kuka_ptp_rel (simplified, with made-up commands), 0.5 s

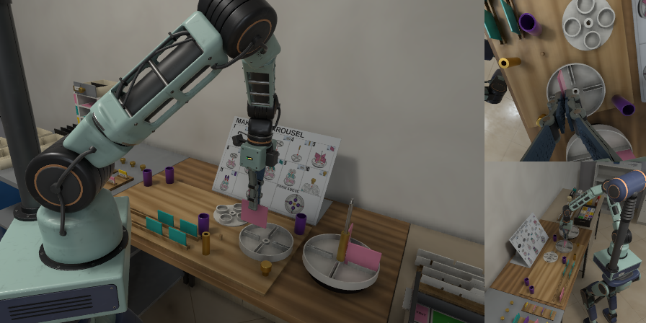R joints 14 44 56 111 -46 51 -68, 427 221 150, 0 1 -100, 71 70 0, 3. Torso joints 368. Base. Camera 159 -562 639, 25 88 -40, 97 -26 5

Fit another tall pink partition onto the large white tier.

PTP_REL {A1 5.48, A2 7.86, A3 -2.04, A4 -14.02, A5 -1.44, A6 6.06, A7 -14.45}
GRIP(0.0)
